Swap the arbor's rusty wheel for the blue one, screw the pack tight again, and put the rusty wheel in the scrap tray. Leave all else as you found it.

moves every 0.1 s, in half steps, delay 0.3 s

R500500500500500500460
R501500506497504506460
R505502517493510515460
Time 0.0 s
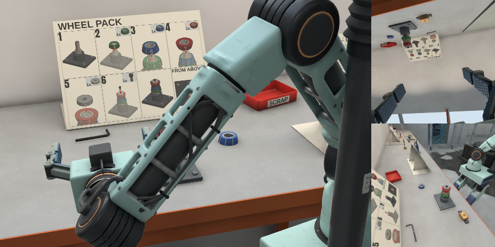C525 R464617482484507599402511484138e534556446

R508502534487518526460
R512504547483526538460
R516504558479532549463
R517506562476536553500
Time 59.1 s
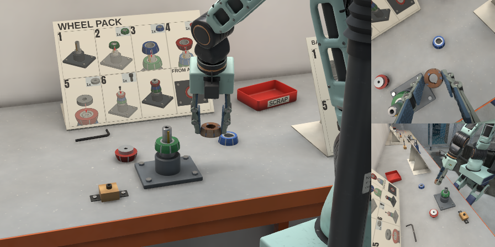C525 R515657578501594534600500495047e553540492

R506544501
R500530500
R498516500
hold
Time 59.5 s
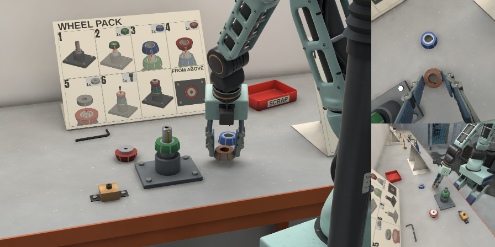C525 R522673580502594534600500495047e545544499

hold
hold
R500500500500500500514
hold
hold
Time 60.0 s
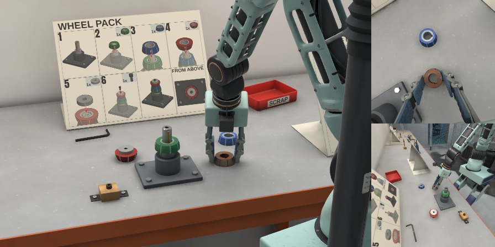C525 R522676580502594534600500495047e542545501

hold
hold
hold
R500490498
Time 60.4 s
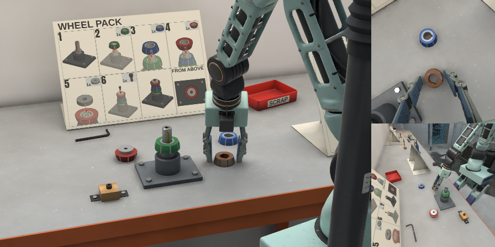C525 R522676580501594534600500495062e542545501

R500474498
R503458507500492500510
R505448517500478500500
R508452532500460500500
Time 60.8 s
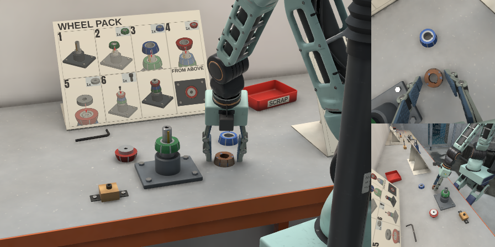C525 R522675580502594534600500495062e543545501

R513468549500446498500
R519482564500440498500
R518490566500438500500
R519496564500438500500e520514558
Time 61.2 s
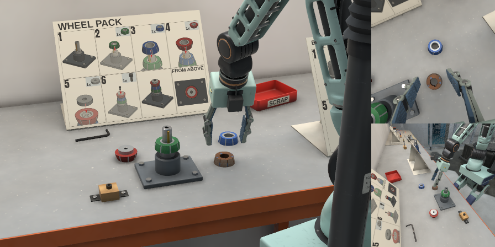C525 R523664585494594534598500518072e553541500

R518504560500442500500
R515512552500448500500
R512514535502462500500
R505514517502476500500
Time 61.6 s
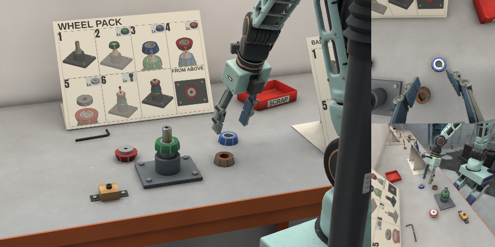C525 R527663599480594527581500559072e559543511

R501508506
R502502502
R502500498500500498500
hold
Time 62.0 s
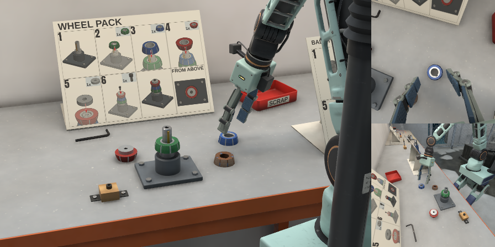C525 R529666606473594521563500578072e562547522

R500500500500500500500
R500500500
hold
R498504502
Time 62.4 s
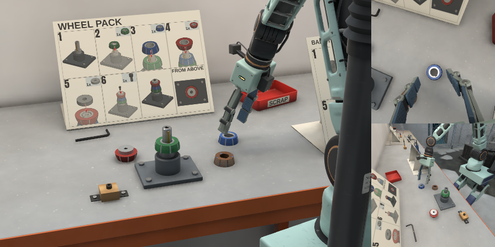C525 R529666606474594521563500578072e562547522

R497514506
R494526509
R492536511
R490540512
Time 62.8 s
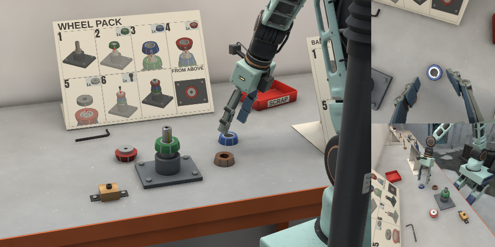C525 R529666606474594522563500578072e562547522

R490534510
R495524507
R498510502
hold
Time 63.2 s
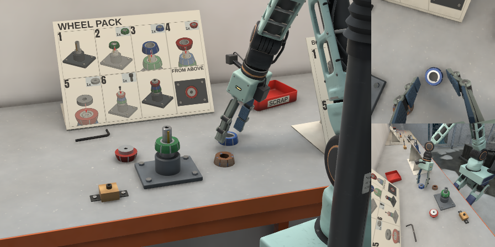C525 R527674608474594521563500578072e560551527

R500500500
R500500500500500500460
R500500500500500500460
R500500502500500500460
R500500500500500500460
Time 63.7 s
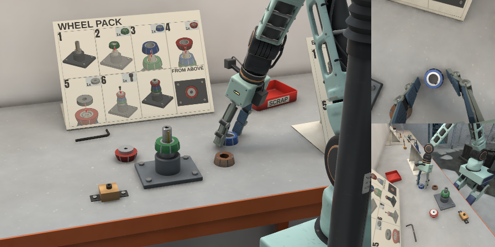C525 R526676609474594522563500578072e559552530

R500500500500500500460
R500500500500500500490
R500500500500500500490
R500500500500500500490
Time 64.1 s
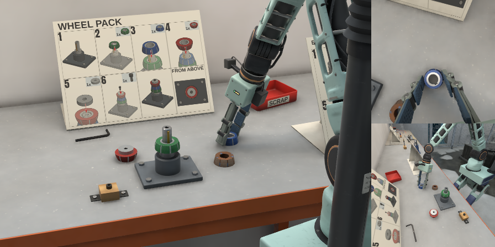C525 R526676609474594521563500578048e559552530

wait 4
R500482500500502500500
R496460497500506500500
R488436488502518500500
R476420473500530500500
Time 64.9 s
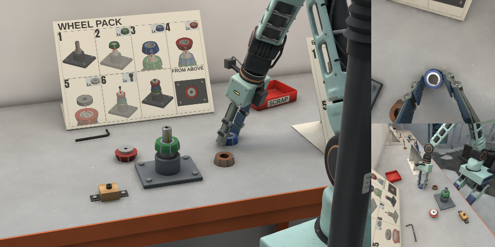C525 R526676609474594521563500578047e559552530

R459416456500540500500
R446422441500544500500
R435428431500544500500
R432438427500544500500
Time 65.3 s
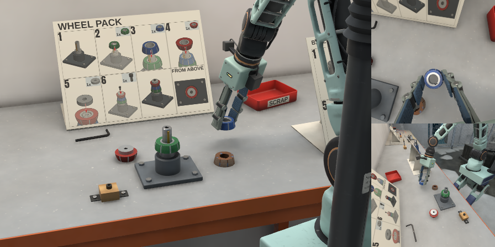C525 R523662605478594526575500566047e558547519

R430450424498544500500
R427456422498546502500
R425462419500546502500
R427470422500542500500
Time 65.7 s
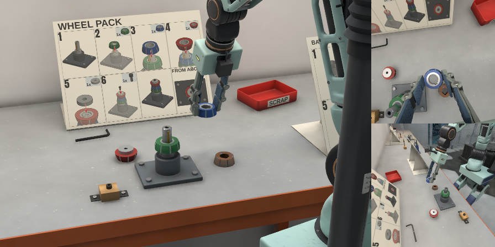C525 R509647590488594532593500537047e556541501

R437484432500536500500
R449500446500528502500
R470514466500514502500
R486520485
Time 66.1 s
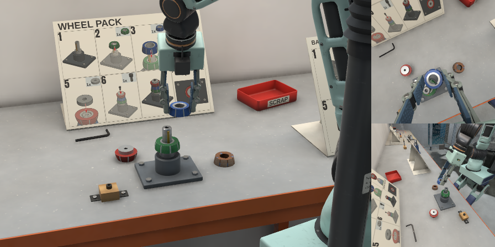C525 R493640573499594534600499505047e554540493

R496514497
hold
hold
hold
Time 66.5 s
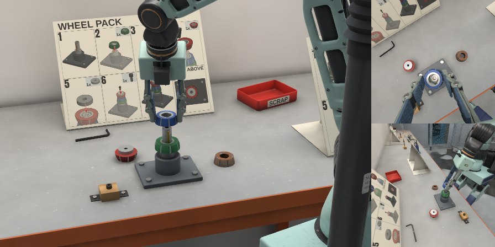C525 R488643567502594535600500496047e549541492

R500502498
R500506498
R500508500500502500500
R500510500
R502510500
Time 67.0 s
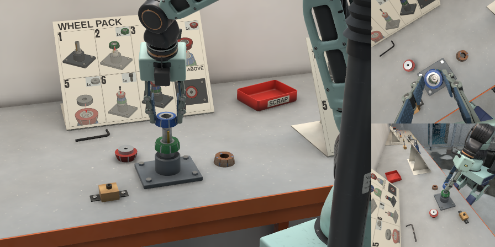C525 R488643567501594534600500496047e549541492

R502510500
R500510500
R500510498
R500510498
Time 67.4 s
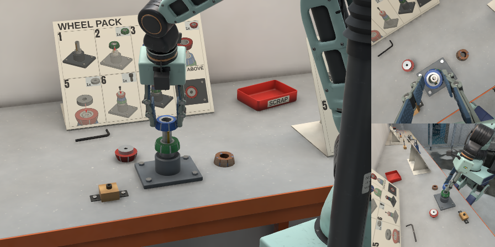C525 R488645567502594534600500495047e548542492

R500510500
R498510500
R500508500
R500510498
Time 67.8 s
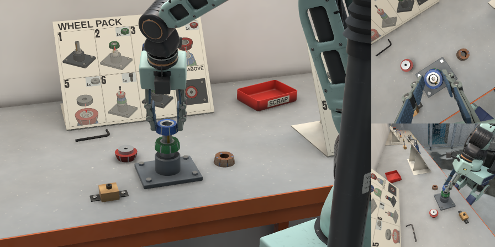C525 R488648567502594535600500495047e547542493

R500510500
R500510500
R500510498
R500510498
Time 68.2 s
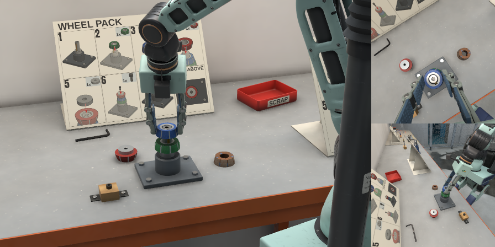C525 R488650567502594534600500495047e546543493

R500510500
R500508500
R500508500
R500506500
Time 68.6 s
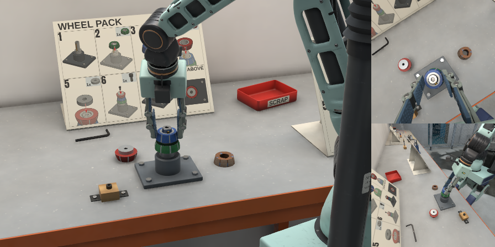C525 R488653567502594535600500495047e545543493

R500504498
hold
R500500500
hold
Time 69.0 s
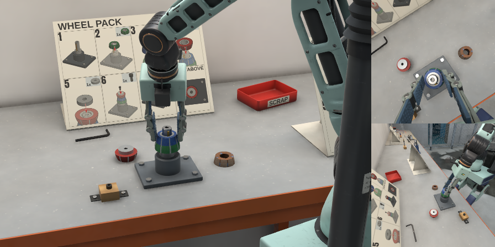C525 R488654567502594534600500495047e544543494

hold
hold
hold
hold
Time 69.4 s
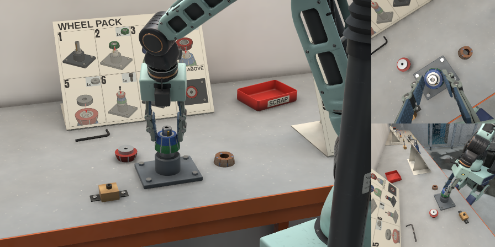C525 R488654567502594534600500495047e544543494

R500500500500500500515
R500500500500500500514
hold
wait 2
R500486500
